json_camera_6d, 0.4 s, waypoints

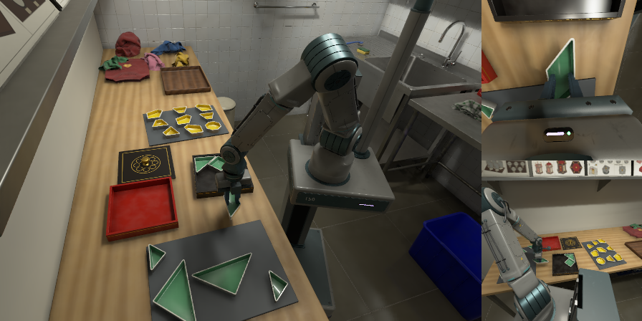R -31 140 949, -6 77 64, 96 -12 24, 24. Base. Camera 802, 6 -76 -64
{"arm": {"position": [-0.031, 0.140, 0.949], "rotation": [-0.261, -0.629, 0.732, 0.964, -0.124, 0.237], "gripper": 0.024}, "base": [0.000, 0.000, 0.000]}

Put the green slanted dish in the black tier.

{"arm": {"position": [-0.105, 0.074, 1.024], "rotation": [-0.224, -0.635, 0.739, 0.973, -0.096, 0.212], "gripper": 0.029}, "base": [0.000, 0.000, 0.000]}
